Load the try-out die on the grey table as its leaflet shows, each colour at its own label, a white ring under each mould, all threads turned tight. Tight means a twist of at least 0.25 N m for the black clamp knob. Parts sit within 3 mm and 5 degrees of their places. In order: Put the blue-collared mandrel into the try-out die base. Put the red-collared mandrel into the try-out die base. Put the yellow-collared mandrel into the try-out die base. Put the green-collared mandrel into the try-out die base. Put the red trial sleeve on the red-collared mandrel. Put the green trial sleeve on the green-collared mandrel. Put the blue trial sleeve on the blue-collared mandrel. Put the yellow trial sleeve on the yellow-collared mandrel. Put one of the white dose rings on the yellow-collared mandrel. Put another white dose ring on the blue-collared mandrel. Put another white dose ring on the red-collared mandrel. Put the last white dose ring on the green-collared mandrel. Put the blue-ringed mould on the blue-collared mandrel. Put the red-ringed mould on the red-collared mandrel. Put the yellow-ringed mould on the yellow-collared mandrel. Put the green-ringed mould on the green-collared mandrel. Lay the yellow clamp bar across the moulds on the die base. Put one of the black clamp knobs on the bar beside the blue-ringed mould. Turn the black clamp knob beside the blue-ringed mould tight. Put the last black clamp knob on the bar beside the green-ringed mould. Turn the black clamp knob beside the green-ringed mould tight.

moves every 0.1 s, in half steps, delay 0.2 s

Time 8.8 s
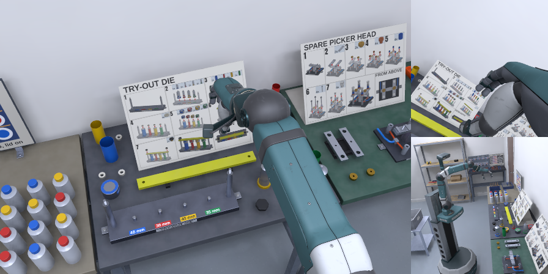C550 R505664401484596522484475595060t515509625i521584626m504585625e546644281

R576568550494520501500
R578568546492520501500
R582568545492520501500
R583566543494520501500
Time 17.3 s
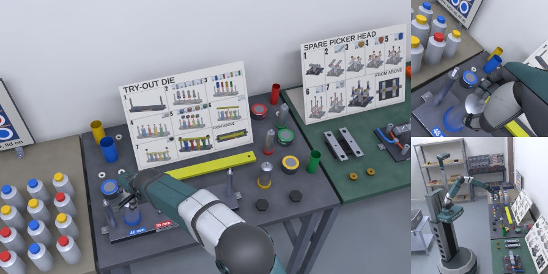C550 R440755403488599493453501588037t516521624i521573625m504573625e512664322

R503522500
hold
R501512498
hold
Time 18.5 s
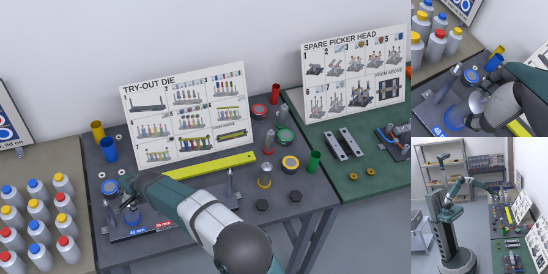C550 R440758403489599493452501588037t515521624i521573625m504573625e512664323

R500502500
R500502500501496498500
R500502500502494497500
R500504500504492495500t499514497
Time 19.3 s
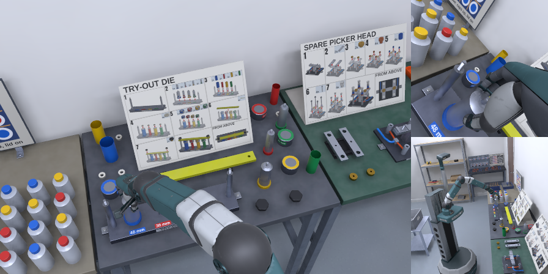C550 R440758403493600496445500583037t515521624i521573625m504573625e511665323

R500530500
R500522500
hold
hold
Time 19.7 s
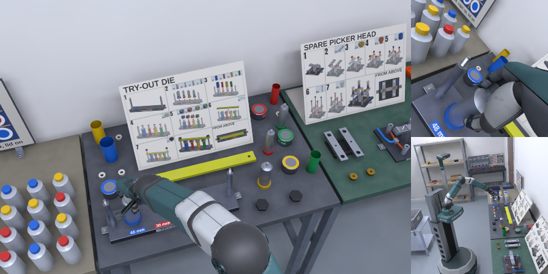C550 R440762403493600496445499583037t514521624i521573625m504573625e511666324

R500504500
R500498500
R500498500
hold
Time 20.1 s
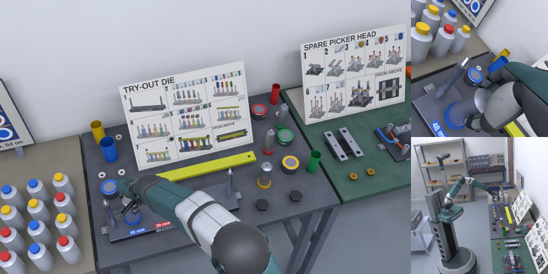C550 R440761403494600496445500583037t514521624i521573625m504573625e511666324

Rt502514497
hold
hold
R500498500501498498500
R501500498504494498500
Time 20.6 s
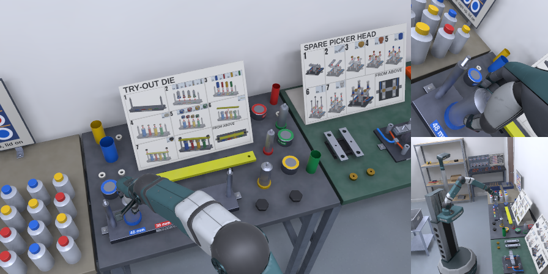C550 R440761403494600496445500583037t514521624i521573625m504573625e511666324

R501500498504494498500
R501500498502496497500
R500502500501496498500
R498502499502494497500
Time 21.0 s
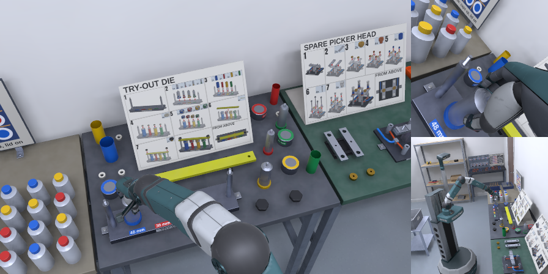C550 R440761403495600498442499581037t514521624i521573625m504573625e511665323

R498502499505492497500
R500504500505492497500
R501508498
R500516500501498498500
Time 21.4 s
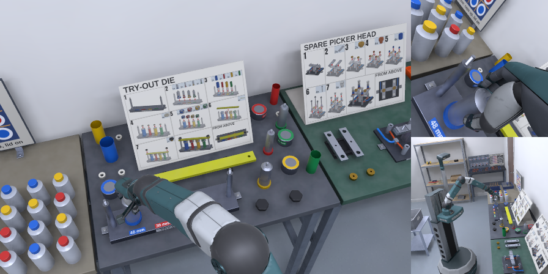C550 R440761403497600500438498579037t515521624i521573625m504573625e511665323

R500524500
R500530500
R500524500
hold
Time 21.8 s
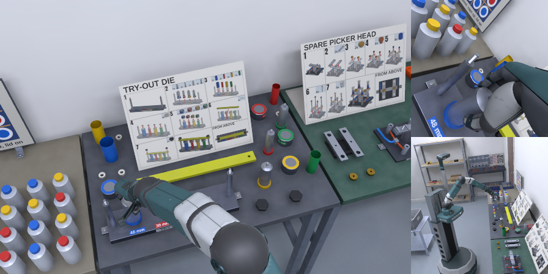C550 R439763403498600502436497577037t515521624i521573625m504573625e510666324

R503510500
hold
hold
R500502500
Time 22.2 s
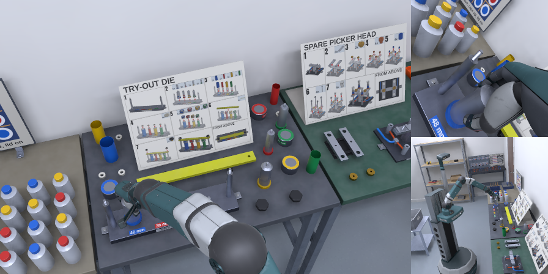C550 R439765403498600502436497577037t515521624i521573625m504573625e510667324

R500496500
hold
hold
R501496498503498500500
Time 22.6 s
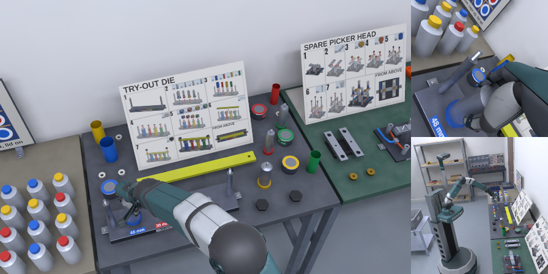C550 R439764403498600501436498577037t515521624i521573625m504573625e510666324

R500496500503496500500
R500494500504496498500
R500492500504494498500
R501492498504494498500
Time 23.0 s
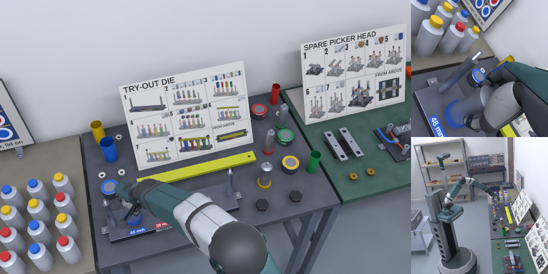C550 R440764403499600503435497576037t515521624i521573625m504573625e510666324

R501492498504496498500
R501492498504496498500
R501490498
hold
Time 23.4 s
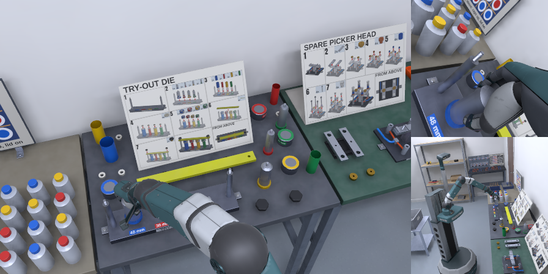C550 R440763403500600506432496573037t515521624i521573625m504573625e510666323

R502496501
Rt502514497
hold
R501498498
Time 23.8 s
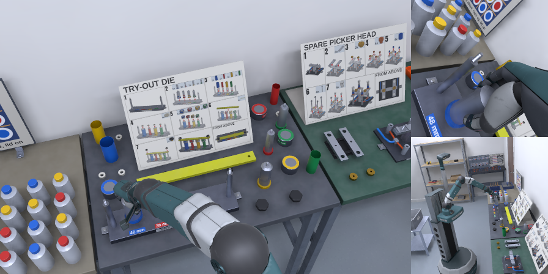C550 R440763403500600507431496573037t515521624i521573625m504573625e510665323

R501504498
R500512500
R500518500
R500518500
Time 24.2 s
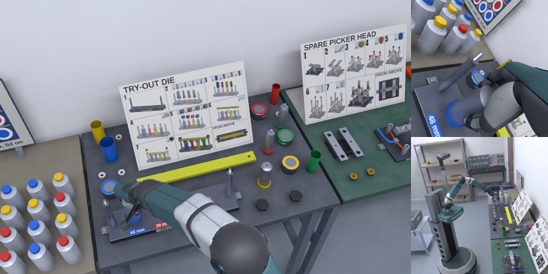C550 R440764403500600506431496573037t515521624i521573625m504573625e510665323

R501516498
R503516500
hold
R500500500
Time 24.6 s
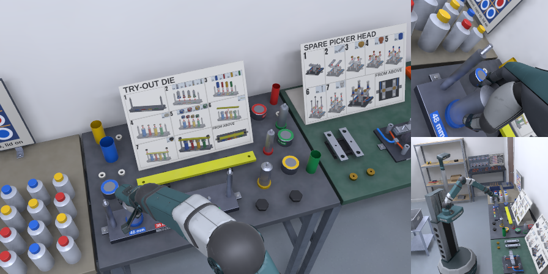C550 R440768403500600506431496573037t515521624i521573625m504573625e509667325

hold
hold
R500498500
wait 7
R500500500t500510498i500493499m500497499
Rt500503500i500498500m500499500
Rt500499500i500501500m500501500
Rt500497500i500503500m500504500
Rt500496500i500505500m500505500
hold
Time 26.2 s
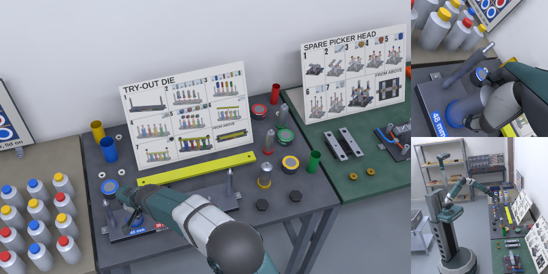C550 R440769403500600507431495573039t515520624i521573625m504573625e509668325

Ri500502500m500503500
Rt500498500i500501500
R501496498
R501484498i500501500
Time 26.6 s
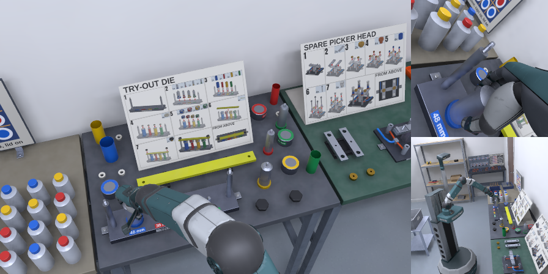C550 R440769403500600507431495573048t515516624i521578625m504579625e509668325

R503466500t500506500i500495500m501495500
R504438501t500505500i500495500
R515426510500502500500t500505500m500495500
R541448535500510500500t500501500i500499500m500501500
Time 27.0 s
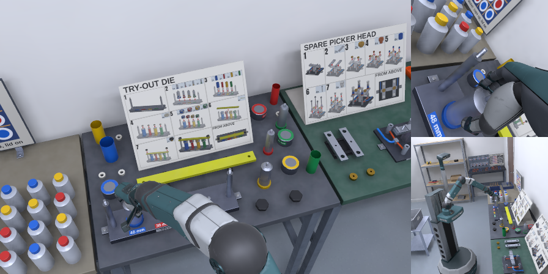C550 R440765403500600507431495573048t515516624i521578625m504578625e510666324

R565478559500516500500t500507499i500496499m500498499
R574494574497520500500t501512498i500492499m500496499
R577498576497520500500t500502500i500498500m500498500
R580498573498520499500t500504500i500496500m500497500
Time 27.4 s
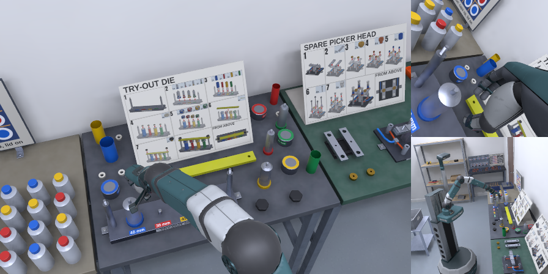C550 R450754412501600506438495578035t515523624i521572625m504574625e515663323

R583496573500520500500t499493501i500504501m500501501
R585496573500518500500
R588498569500518500500
R590498564499520502500
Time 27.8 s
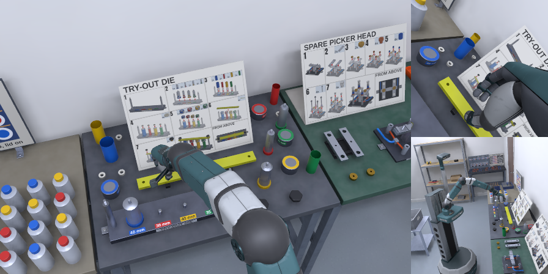C550 R467753428501600505451497587032t515524624i521570625m504572625e520666330

R592498560499520502500
R595496557500518500500
R595496554498518499500
R597496551499518502500
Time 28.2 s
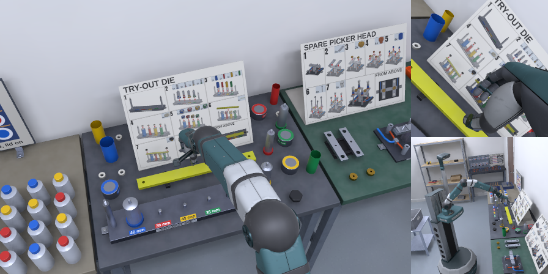C550 R483753441501600503463497593037t515521624i521573625m504573625e526669336

R598498550500518500500
R601500547500518500500
R601502544499518502500
R602502542499518502500
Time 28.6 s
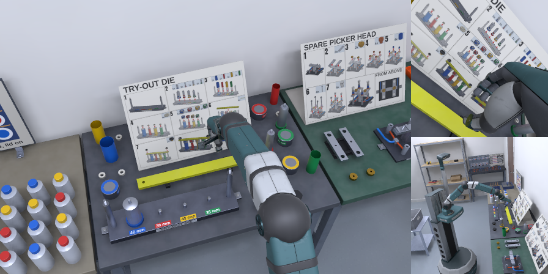C550 R506752454501600502477499597037t515521624i521573625m504573625e532673342

R602504542500516500500
R601506539500516500500
R600508538500516500500
R595508534500516500500
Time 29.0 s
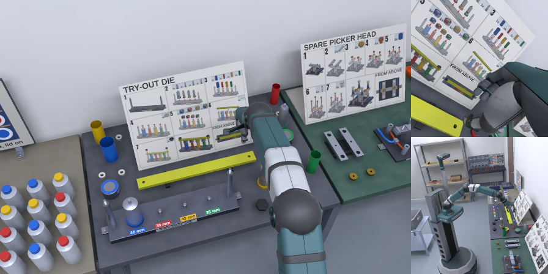C550 R528753463501600501491499600037t515521624i521573625m504573625e540679348

R586510530500514500500
R567508522500510500500
R543506514500506500500
R521504506
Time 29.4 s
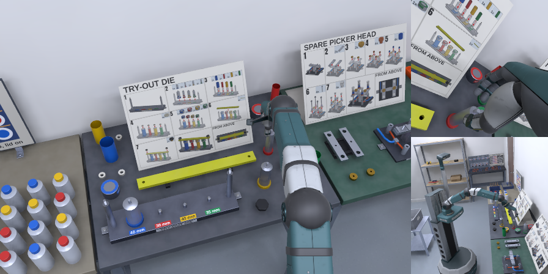C550 R545755470500600500501500600037t515521624i521573625m504573625e547687354

hold
R503500500
hold
hold
R500502500
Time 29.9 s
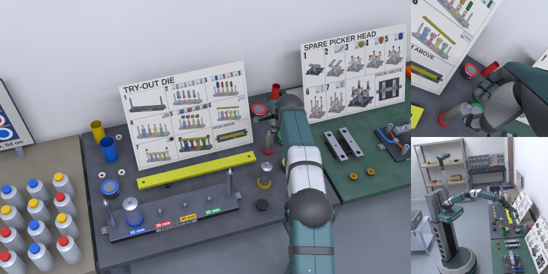C550 R550756472500600500504500600037t515521624i521573625m504573625e550690356

R499514502
R498526503
R499540502
R500546500t500501500i500499500m500499500
R500544500t501505499i500496499m500498499
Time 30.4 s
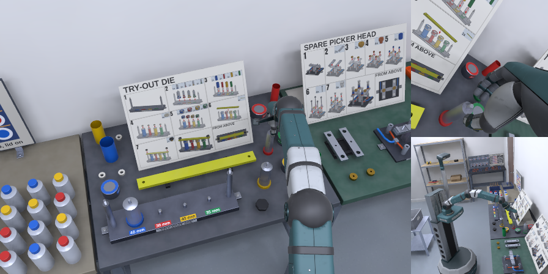C550 R550759472500600500504500600037t515521624i521573625m504573625e549692356

R500534500t500501500i500499500m500499500
R500516500t500505500i500497500m500498500
R500504500t501509499i500494499m500497499
Rt500498500i499500500m499500500
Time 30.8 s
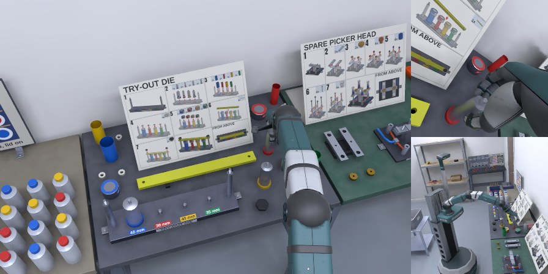C550 R550767473500600500504500600033t515523624i521570625m504572625e550695358

Rt500501500i500498500m500498500
Rt500505499i500496499m500497500
Rt501513497i500491498m501495499
Rm500496499
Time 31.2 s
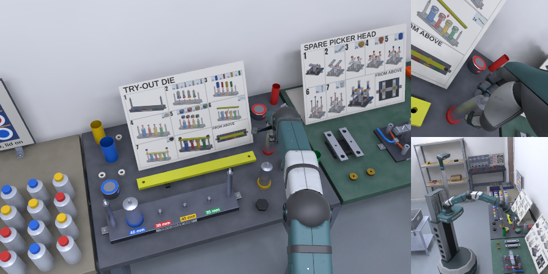C550 R550769473500600500504500600029t515525624i521568625m504570625e549695358

Rt501510498i500492498m500496499
hold
R498490499i499491498
R497476498t501510498
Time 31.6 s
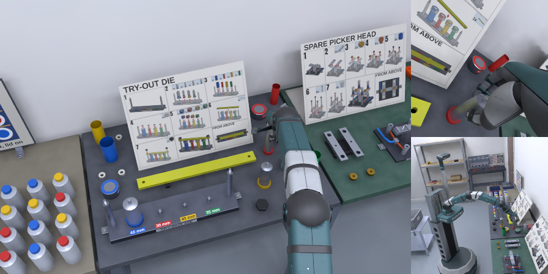C550 R550769473500600500503500600020t515530623i521566625m504566624e550695358

R482458494500498500500t501511497i499491498m500497500
R462442487500494500500i500490498
R438444479500490500500
R420458472500488500500
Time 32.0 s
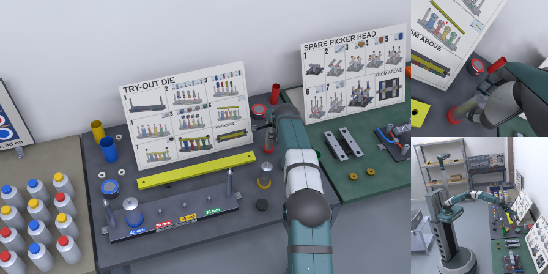C550 R549764472500600500503500600019t515530624i521565625m504565624e549692357

R406474467500486500500
R403486461500486500500
R402496456500486500500
R404500454500484500500
